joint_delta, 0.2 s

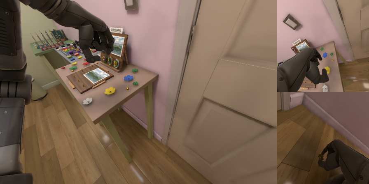R joints 27 12 -107 18 -129 43 -2, 136 -353 139, 1 2 -100, -54 -84 -3, 10, tips 15 30 124, 15 66 125, 7 44 70, -10 41 63, -21 40 57. L joints 122 50 -48 108 86 -115 48, 471 239 1055, 0 0 -100, -99 11 0, 19, tips 16 -23 106, 17 -71 108, 6 -44 74, -10 -40 66, -22 -39 60. Torso joints 104. Base. Head 20 26. Camera 232 31 1171, 68 31 -67, 33 -94 -10

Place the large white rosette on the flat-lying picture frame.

R500501499503499501502498t500502499i500499500m500500500r500500500l500500500 L500501501500500500500500t500499499i500500500m500500500r500499500l500500500 B496550479 E499500
